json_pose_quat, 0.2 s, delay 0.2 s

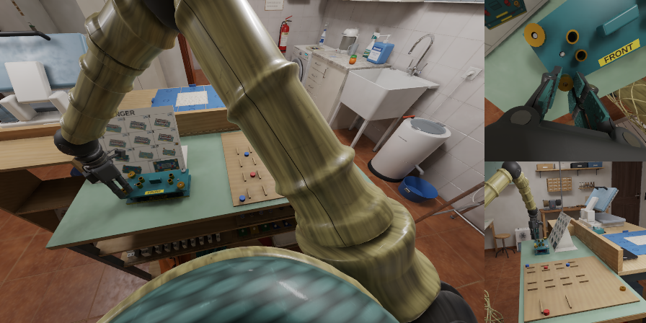R 608 284 88, -1 0 -100, -84 -54 1, 23. Base. Head -19 46. Camera 126 -28 597, 66 -23 -71, -33 -94 0
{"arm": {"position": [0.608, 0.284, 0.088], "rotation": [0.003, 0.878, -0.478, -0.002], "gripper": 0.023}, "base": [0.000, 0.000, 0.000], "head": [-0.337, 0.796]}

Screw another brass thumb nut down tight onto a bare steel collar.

{"arm": {"position": [0.607, 0.285, 0.086], "rotation": [0.006, 0.859, -0.512, 0.002], "gripper": 0.038}}
